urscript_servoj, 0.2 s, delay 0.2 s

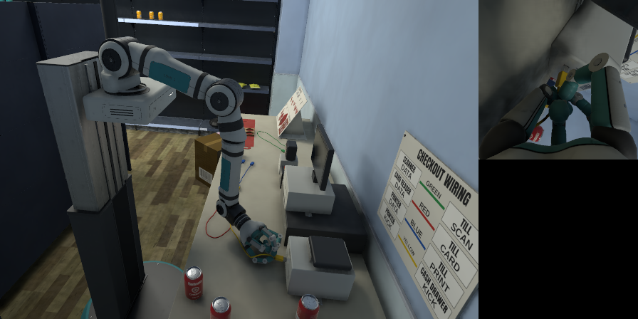R joints 11 98 84 32 -77 28, 601 -238 42, 70 -66 -26, -15 -49 86, 23, tips 0 23 111, 19 -10 106, 5 9 131, 15 -19 77, -9 -4 132. Torso joints 981. Base. Camera 507 -940 760, -5 88 -46, 99 9 5
servoj([0.1972, 1.7029, 1.4720, 0.5527, -1.3383, 0.4949])
rq_move(218)
set_thumb([0.000, 0.023, 0.111])
set_index([0.019, -0.010, 0.106])
set_middle([0.005, 0.009, 0.131])
set_ring([0.015, -0.019, 0.077])
set_little([-0.009, -0.004, 0.132])
set_torso([0.981])
set_base([0.000, 0.000, 0.0000])

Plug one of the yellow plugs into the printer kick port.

servoj([0.1981, 1.7039, 1.4656, 0.5501, -1.3345, 0.4924])
rq_move(217)
set_thumb([0.000, 0.025, 0.109])
set_index([0.019, -0.010, 0.105])
set_middle([0.006, 0.008, 0.131])
set_ring([0.014, -0.019, 0.081])
set_little([-0.007, -0.003, 0.132])
set_base([0.000, 0.000, -0.0001])
